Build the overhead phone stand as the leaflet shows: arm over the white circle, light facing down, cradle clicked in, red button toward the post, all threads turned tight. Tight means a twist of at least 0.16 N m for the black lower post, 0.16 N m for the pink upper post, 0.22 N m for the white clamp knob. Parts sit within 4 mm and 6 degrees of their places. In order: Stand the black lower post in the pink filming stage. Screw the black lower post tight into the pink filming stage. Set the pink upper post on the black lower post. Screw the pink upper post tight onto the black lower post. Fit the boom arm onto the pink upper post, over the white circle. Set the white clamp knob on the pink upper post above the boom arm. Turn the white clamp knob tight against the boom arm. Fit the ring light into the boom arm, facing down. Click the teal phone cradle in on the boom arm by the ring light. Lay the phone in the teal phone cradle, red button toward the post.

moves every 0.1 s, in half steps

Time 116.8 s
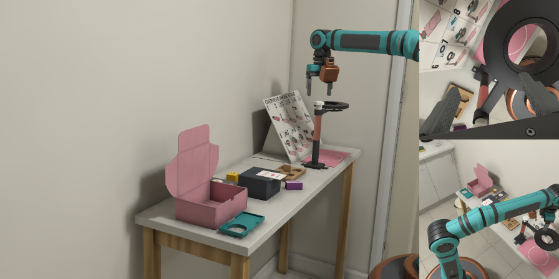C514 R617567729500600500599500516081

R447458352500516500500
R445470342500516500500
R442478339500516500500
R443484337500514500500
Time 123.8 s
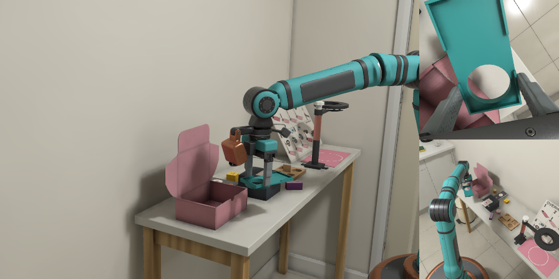C514 R537607566500600499550500413074

R574404630501558498500
R575404629501558498500
R576404629502558501500
R575404630502558501500
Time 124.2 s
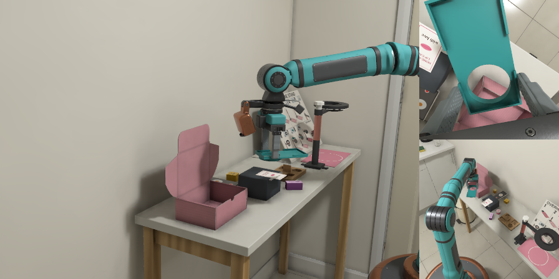C514 R549593587500600499519499402074

R575406631502558500500
R575404631502558498500
R575404632502560498500
R575404631502560498500
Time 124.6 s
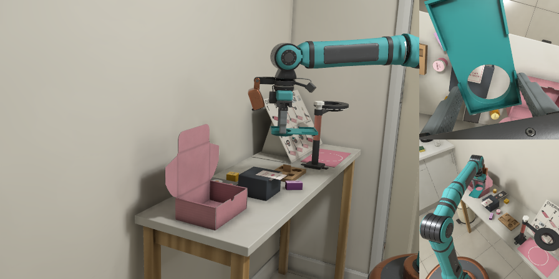C514 R560578608500600499487499401074

R576408632502560500500
R577412635502558500500
R580420638502560499500
R580428641502560499500
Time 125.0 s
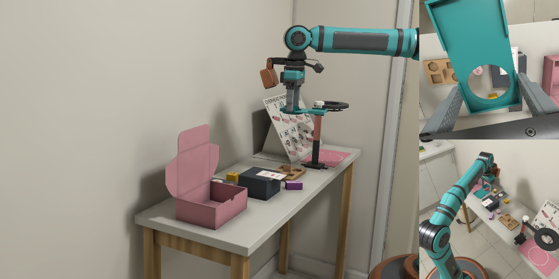C514 R572565629500600499455499411074

R583440645502560499500
R585450647502560499500
R587462651502562499500
R587472653502562499500
